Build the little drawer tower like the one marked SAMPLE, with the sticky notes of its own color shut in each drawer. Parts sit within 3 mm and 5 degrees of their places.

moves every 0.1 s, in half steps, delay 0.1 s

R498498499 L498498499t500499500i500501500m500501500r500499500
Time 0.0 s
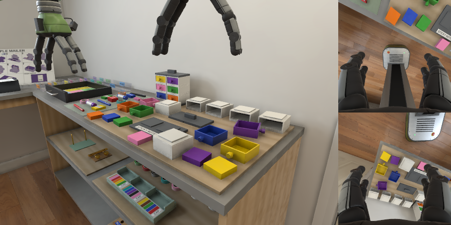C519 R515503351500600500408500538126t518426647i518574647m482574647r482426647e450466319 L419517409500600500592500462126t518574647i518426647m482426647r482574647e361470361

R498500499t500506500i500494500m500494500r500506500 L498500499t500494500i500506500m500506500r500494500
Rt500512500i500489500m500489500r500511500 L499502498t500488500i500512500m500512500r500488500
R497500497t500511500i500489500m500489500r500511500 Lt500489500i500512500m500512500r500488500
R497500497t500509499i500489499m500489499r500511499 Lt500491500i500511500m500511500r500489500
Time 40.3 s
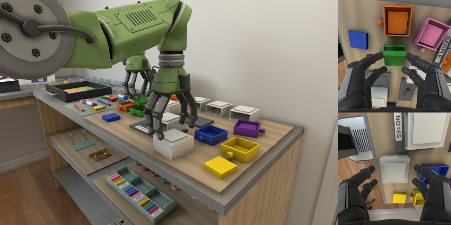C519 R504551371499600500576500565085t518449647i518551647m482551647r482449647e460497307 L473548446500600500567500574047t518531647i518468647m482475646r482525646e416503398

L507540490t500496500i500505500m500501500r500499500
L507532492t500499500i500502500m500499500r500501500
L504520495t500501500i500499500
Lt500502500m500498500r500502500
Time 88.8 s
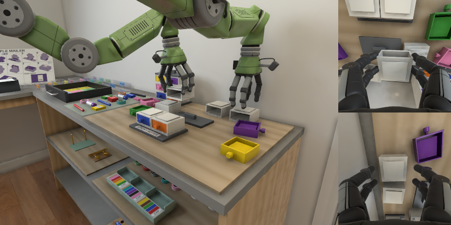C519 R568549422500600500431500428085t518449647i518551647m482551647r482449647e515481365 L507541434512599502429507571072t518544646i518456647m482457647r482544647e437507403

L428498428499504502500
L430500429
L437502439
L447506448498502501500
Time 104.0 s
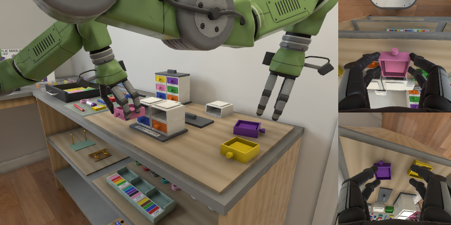C519 R568542379482598510452500412071t518456647i518543647m482543647r482457647e512492336 L468547395523596517432503573062t518539646i518461646m482461647r482539647e385521383

L507500512
L507498511
L508498509
L508498509
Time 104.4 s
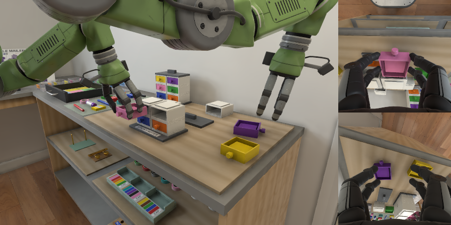C519 R568542379482598510452500412071t518456647i518543647m482543647r482457647e512492336 L470547398523596517432503573062t518539646i518461646m482461647r482539647e386521382

L509498511
L512498514
L514500515
L513500512
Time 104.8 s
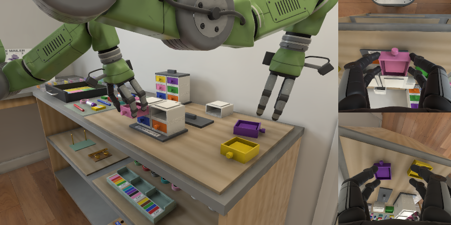C519 R568542379482598510452500412071t518456647i518543647m482543647r482457647e512492336 L473547401523596517432503573062t518539646i518461646m482461647r482539647e391522382

L508500509
hold
hold
hold
L498500499500502500500t500498500i500504500m500504500r500496500
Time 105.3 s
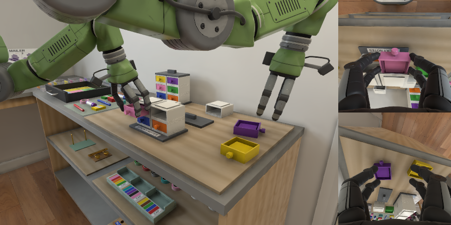C519 R568542379482598510452500412071t518456647i518543647m482543647r482457647e512492336 L475547402523596518432503573062t518539646i518461646m482461647r482539647e392522382

Lt500499500i500501500m500501500r500499500
Lt500501500i500499500m500499500r500501500
Lt500502500i500498500m500498500r500502500
Lt500502500i500498500m500498500r500502500
L495500496t500503500i500497500m500497500r500503500
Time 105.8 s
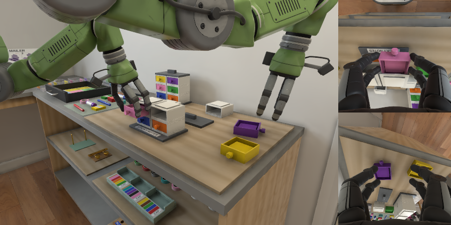C519 R568542379482598510452500412071t518456647i518543647m482543647r482457647e512492336 L475547402523596517433503574065t518540646i518459647m482459647r482540647e392522382

L484502485496500505500t500504500i500496500m500496500r500505500
L469504472492498512500t500504500r500504500
L451506456486498519500
L440510450485500523500
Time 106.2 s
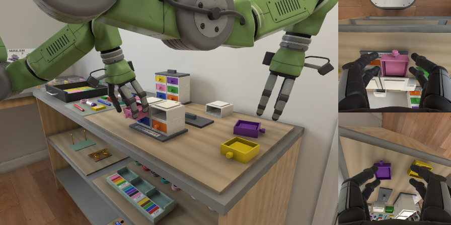C519 R568542379482598510452500412071t518456647i518543647m482543647r482457647e512492336 L471548399518597515432502573073t518544646i518456647m482456647r482544647e391521382

L439516475488500517500i500499500m500499500
L443522510493500508500
L453522525497500503500
L468516524
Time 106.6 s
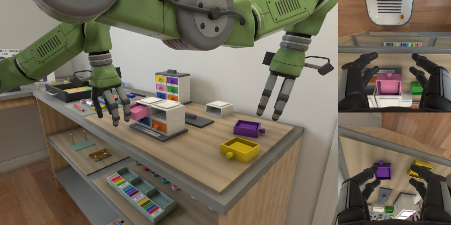C519 R568542379482598510452500412071t518456647i518543647m482543647r482457647e512492336 L458551394507600506432500573075t518545646i518455647m482455647r482545647e384519381

L484508518
L496502513
L503494509
L507488506
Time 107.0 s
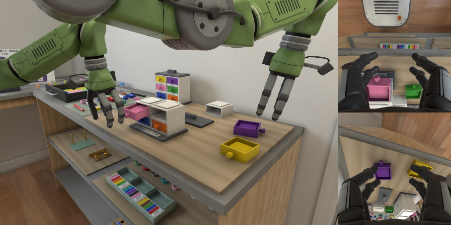C519 R568542379482598510452500412071t518456647i518543647m482543647r482457647e512492336 L454554398507600506432500573075t518546646i518455647m482455647r482545647e380520379

L508484509
L509484511
L511484512
L516486515
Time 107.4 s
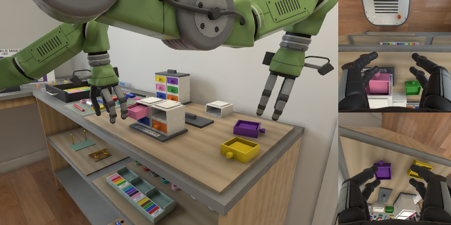C519 R568542379482598510452500412071t518456647i518543647m482543647r482457647e512492336 L456551400506600506432500573075t518546646i518455647m482455647r482545647e384519379

L521490521
L524496524
L522500523500500500500
L519500520
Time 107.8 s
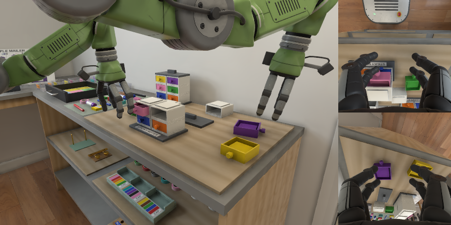C519 R568542379482598510452500412071t518456647i518543647m482543647r482457647e512492336 L461549404506600506432500573075t518546646i518455647m482455647r482545647e390518381

L513498512
L508498507
L503500503
L499500502
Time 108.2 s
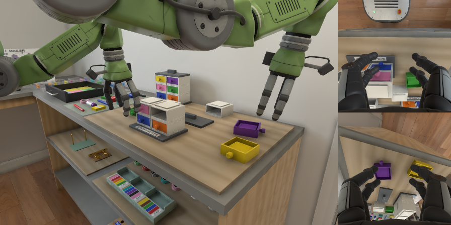C519 R568542379482598510452500412071t518456647i518543647m482543647r482457647e512492336 L465549408506600506432500573075t518546646i518455647m482455647r482545647e394518382

hold
hold
L490496491
L481490486
